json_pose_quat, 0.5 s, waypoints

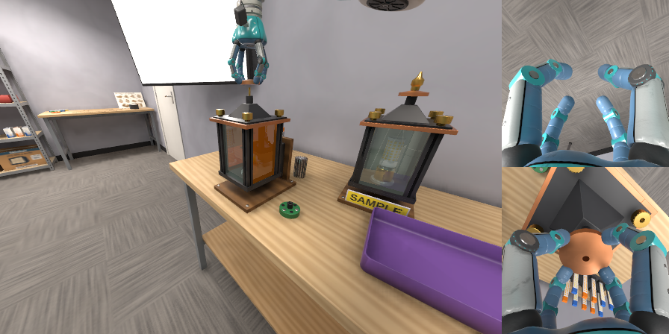R 586 -308 1104, 0 0 -100, 100 4 0, 47, tips 0 -30 122, 31 0 122, 0 31 122, -30 0 122. L 272 332 1095, 0 2 -100, -90 -44 -1, 41, tips 0 27 123, 27 0 123, 0 -27 123, -27 0 123. Base. Head -31 24. Camera 156 -48 1075, 78 -48 -41, -52 -85 0
{"right": {"position": [0.586, -0.308, 1.104], "rotation": [0.000, -0.693, -0.721, 0.000], "gripper": 0.047, "thumb": [0.000, -0.030, 0.122], "index": [0.031, 0.000, 0.122], "middle": [0.000, 0.031, 0.122], "ring": [-0.030, 0.000, 0.122]}, "left": {"position": [0.272, 0.332, 1.095], "rotation": [0.007, -0.849, 0.529, 0.004], "gripper": 0.041, "thumb": [0.000, 0.027, 0.123], "index": [0.027, 0.000, 0.123], "middle": [0.000, -0.027, 0.123], "ring": [-0.027, 0.000, 0.123]}, "base": [0.000, 0.000, 0.000], "head": [-0.549, 0.422]}

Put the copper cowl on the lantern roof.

{"right": {"position": [0.584, -0.307, 1.094], "rotation": [-0.001, -0.690, -0.724, 0.000], "gripper": 0.032, "thumb": [0.000, 0.001, 0.105], "index": [-0.013, 0.002, 0.092], "middle": [0.001, -0.014, 0.090], "ring": [0.014, 0.004, 0.092]}, "left": {"position": [0.272, 0.331, 1.095], "rotation": [0.003, -0.850, 0.526, 0.004], "middle": [0.000, -0.028, 0.124]}}
